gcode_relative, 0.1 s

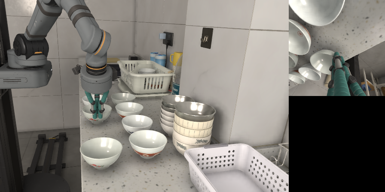R 358 -360 57, 3 37 -93, -6 -93 -37, 7. Camera 301 -1156 394, 27 91 -31, 96 -27 5

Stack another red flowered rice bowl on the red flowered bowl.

G91 G1 X2.2 Y4.3 Z9.8 A0.0 B0.0 C0.0 S0.2
